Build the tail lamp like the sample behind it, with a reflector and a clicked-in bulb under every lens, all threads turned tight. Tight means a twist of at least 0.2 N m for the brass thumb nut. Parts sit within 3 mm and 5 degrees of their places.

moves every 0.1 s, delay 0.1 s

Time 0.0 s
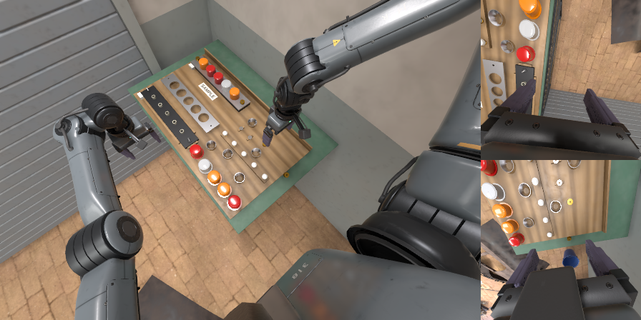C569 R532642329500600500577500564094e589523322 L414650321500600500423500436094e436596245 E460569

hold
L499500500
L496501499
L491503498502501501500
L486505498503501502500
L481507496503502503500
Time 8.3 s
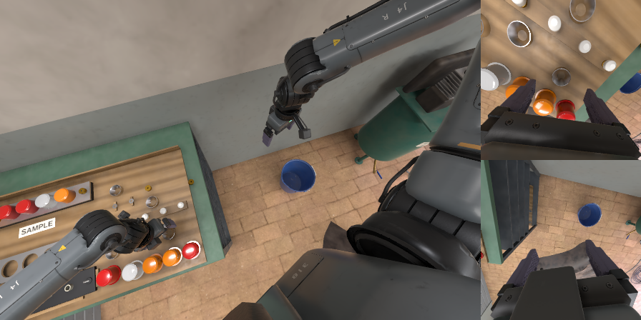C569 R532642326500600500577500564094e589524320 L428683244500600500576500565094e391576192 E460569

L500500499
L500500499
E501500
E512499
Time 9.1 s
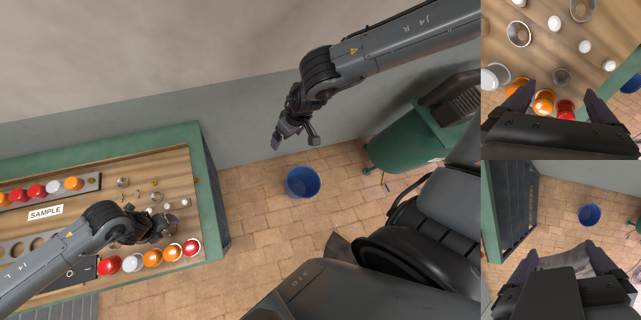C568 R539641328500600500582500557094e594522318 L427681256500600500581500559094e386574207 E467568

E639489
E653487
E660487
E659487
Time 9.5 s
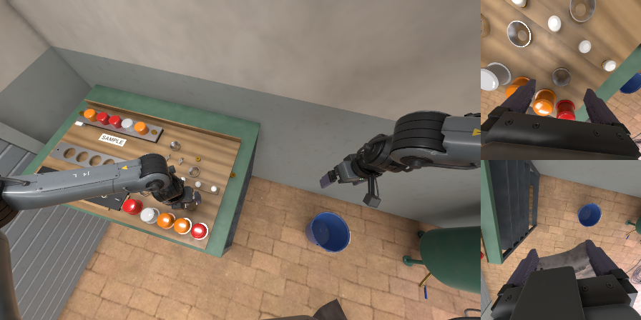C566 R581643293500600500600500509094e623525255 L448684285500600500599500510094e388577264 E500566

E650488
E634489
E611491
E582493
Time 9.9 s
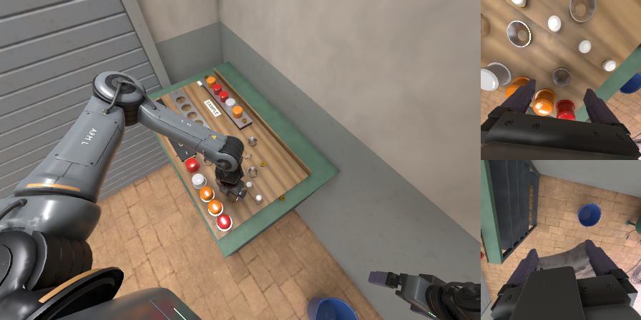C563 R596643227500600500581500442094e605524171 L491683308500600500582500443094e432576331 E538562

E550496
hold
hold
hold
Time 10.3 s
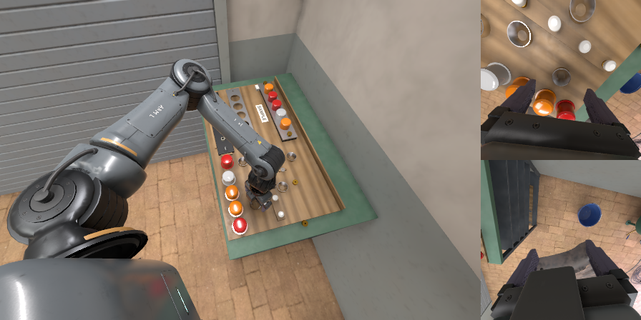C561 R590643194500600500558500419094e580525138 L516684304500600500560500420094e467577345 E555561

hold
hold
hold
L500511500500500500472
L501522500
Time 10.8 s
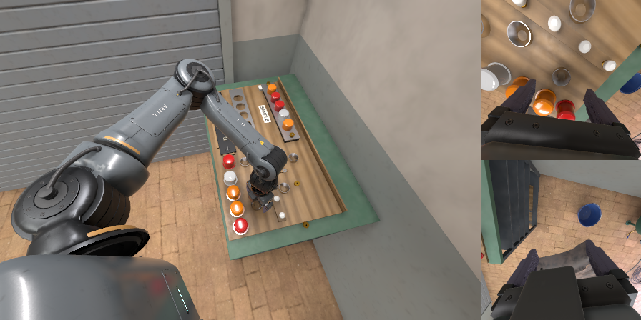C561 R589643192500600500557500418094e578525137 L518684304500600500558500419094e469577345 E555561

L500523500
L500519500
L500514500
L501509500
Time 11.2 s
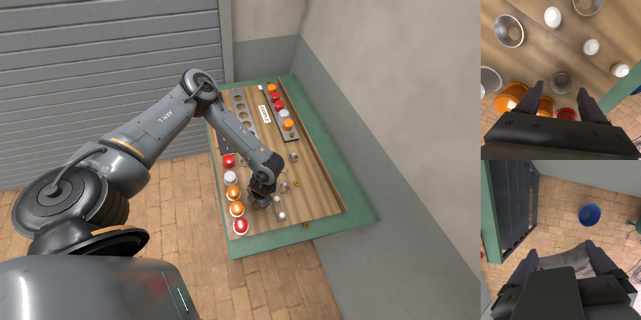C561 R589643192500600500557500418094e578525137 L518694304500600500558500419066e471582344 E555561

L501504501
hold
hold
hold
hold
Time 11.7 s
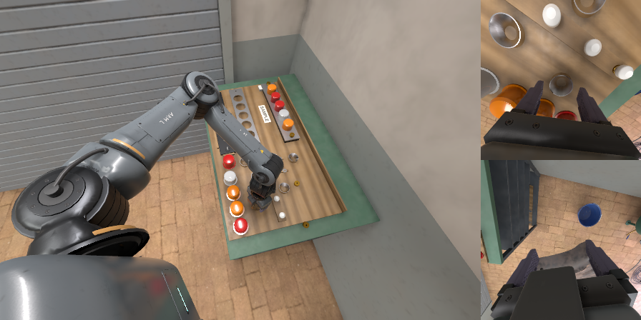C561 R589643192500600500557500418094e578525137 L518695304500600500558500419066e471584344 E555561

L500510499
L500520499
L499520499
L499515500
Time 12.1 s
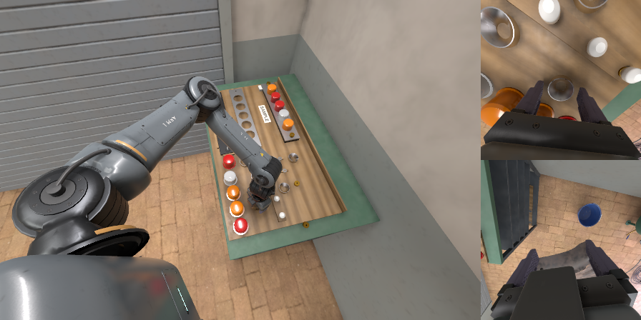C561 R589643192500600500557500418094e578525137 L518701304500600500558500419066e472586343 E555561

L500508500
hold
hold
L500500500500500500479
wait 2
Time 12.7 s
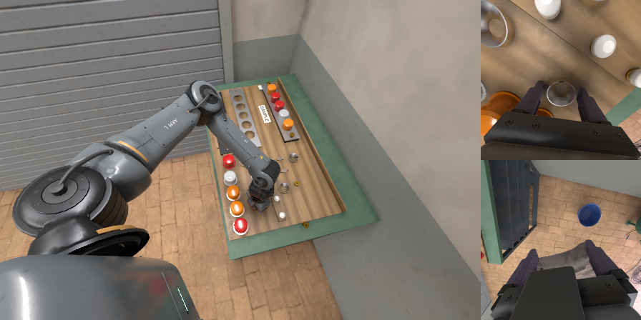C561 R589643192500600500557500418094e578525137 L518704304500600500558500419066e472589342 E555561

hold
hold
hold
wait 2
L500485502
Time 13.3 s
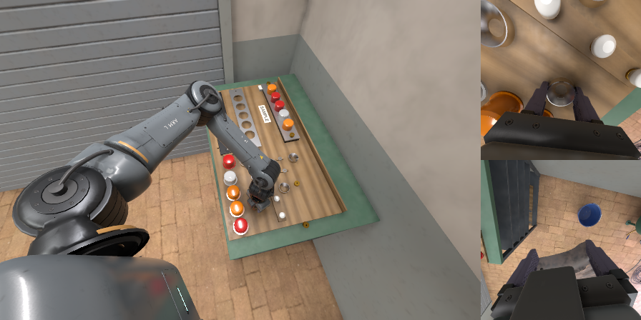C561 R589643192500600500557500418094e578525137 L518704304500600500558500419048e472589342 E555561

L498469505e494478508
L494461515
L488462526
L483471536
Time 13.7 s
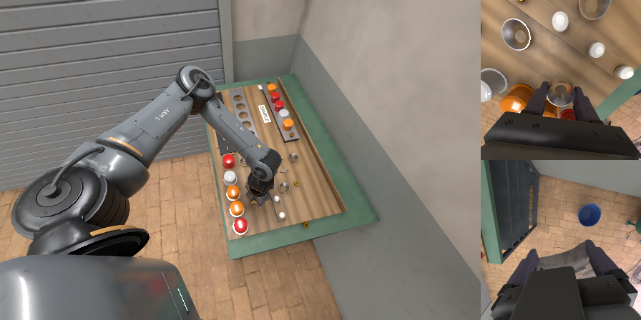C561 R589643192500600500557500418094e578525136 L516690308501600500558500419048e469581345 E555561

L480483543
L479493546
L479498548
L478500549
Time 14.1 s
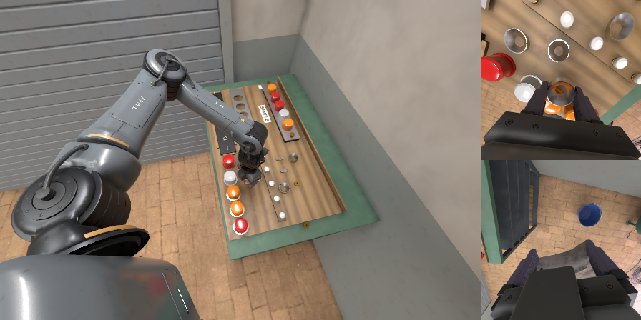C561 R589643192500600500557500418094e578525136 L507683328500600500558500419048e452574350 E555561

L478500549e470492502
L478500548
L478500548
L478500548
